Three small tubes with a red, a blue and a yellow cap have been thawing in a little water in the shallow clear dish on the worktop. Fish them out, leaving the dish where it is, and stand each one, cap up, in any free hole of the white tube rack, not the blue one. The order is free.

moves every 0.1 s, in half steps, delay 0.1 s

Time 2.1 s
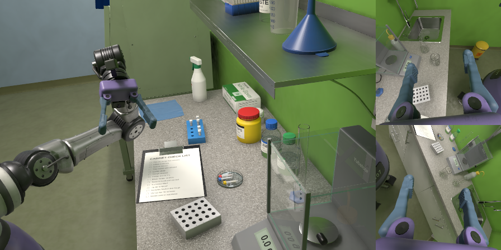C528 R400606346560554559580462454100e337639273 L460595429526549417409484462100e438636517

hold
L502502502502494502500
L504504504504486502500
L511510513506478505500
L522522524507470507500
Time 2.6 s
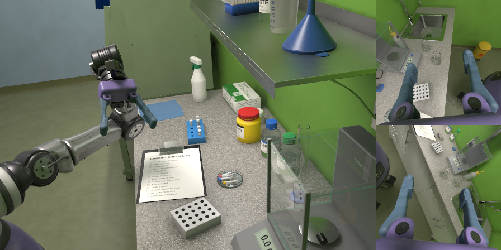C528 R400606346560554559580462454100e337638273 L460596430531551420412484455100e438635517

L533536537509466507500
L542546548509464507500
L547554557509466509500
L552560563509466509500
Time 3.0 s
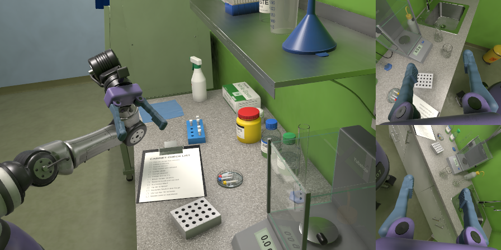C528 R400606346560554559580462454100e337639273 L468604439547557433427483433100e439640516

L556562566509468507500
L554564565509470507500e486558495
L554566565509472507500e469548511
L554566565510472505500e458540520
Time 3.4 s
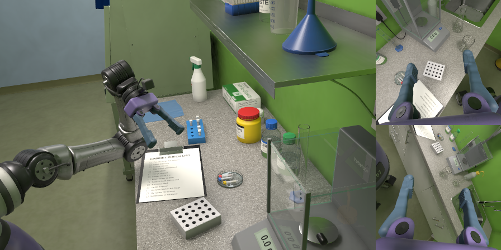C528 R401606346560554559580462454100e337638273 L480618453557564449446483418100e439654513

L554566565510474505500e458534520
L552566565508474505500e456530518
L552568565508474505500e461530512
L552568565508474505500
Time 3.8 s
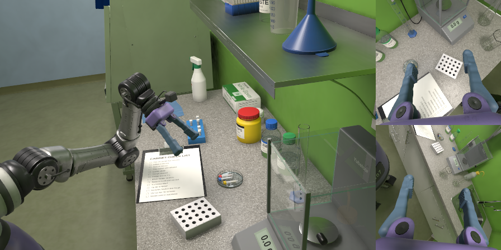C528 R401606346560554559580462454100e337639273 L492633467563569465464486408100e429662517

L552568563508474505500
L551570561507474507500
L549572559507474507500
L549572559508472505500
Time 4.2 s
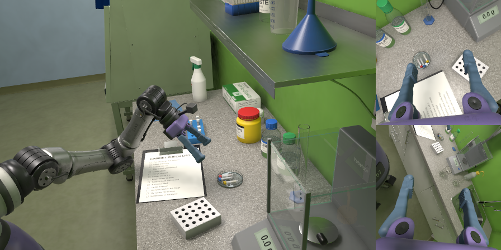C528 R400606346560554559580462454100e337639273 L503648481565574481483490402100e423668518

L547574559510470505500
L545576556510470505500
L538570546508472505500
L529560535508474505500
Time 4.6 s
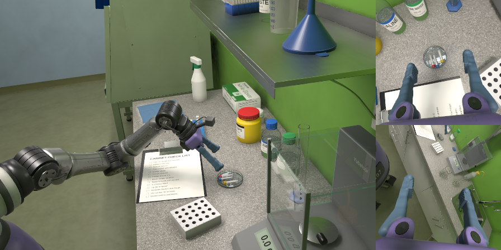C528 R400606346560554559580462454100e337638273 L513664494564577500505496400100e420671518

L520542524506480505500
L511526513504486502500
L505514507502492500500
L504506502
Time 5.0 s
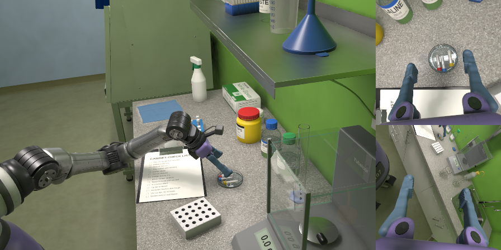C528 R400606346560554559580462454100e337638273 L516673499561579512519500402100e419671518

L502504500
hold
hold
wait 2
L513512513500502500472
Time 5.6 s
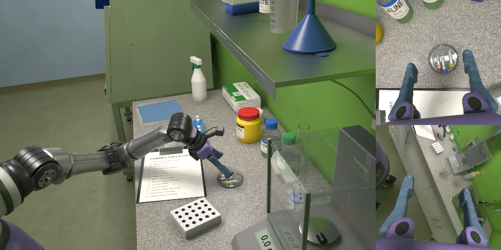C528 R400606346560554559580462454100e337638273 L517674499561579512519500402100e419671518

L528524527500504500500
L531530531500506500500
L528526527500506500500
L524522522500506500500
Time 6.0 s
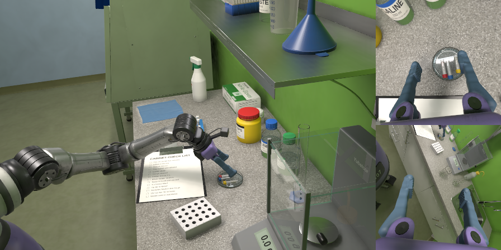C528 R401606346560554559580462454100e337638273 L521678503561579510517500401073e420671518

L520518518
L511518511500502500500
L502518504
L498518500
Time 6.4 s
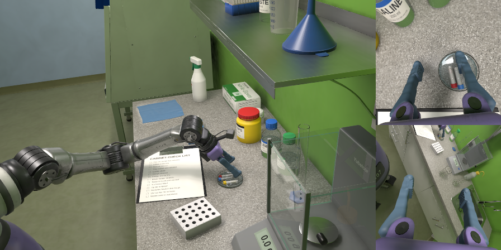C528 R401606346560554559580462454100e337638273 L526682507561579508513500401072e420671518

L500514500
L500508500
hold
hold
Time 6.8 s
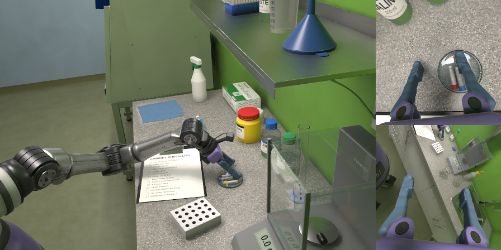C528 R400606346560554559580462454100e337638273 L526684507561579508513499401072e419672518

L500500500
L500496500
L497496494
L491498487
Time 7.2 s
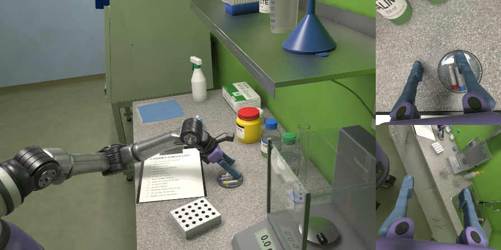C528 R401606346560554559580462454100e337639273 L526684507561579508513500401072e419672518

L489500491
L488500497
L484500499
L482500498
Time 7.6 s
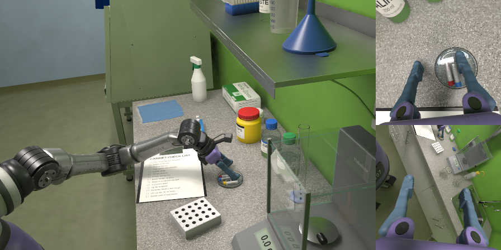C528 R401606346560554559580462454100e337638273 L523684505561579508513500401072e418673518

L488500503
L493500507
L497500512
L497500514
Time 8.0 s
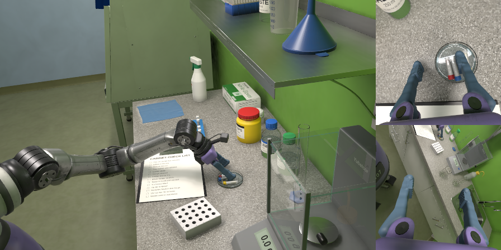C528 R400606346560554559580462454100e337638273 L521684506561579508513500401072e416674518

L497500512
L497500510
L497496506
L500490500
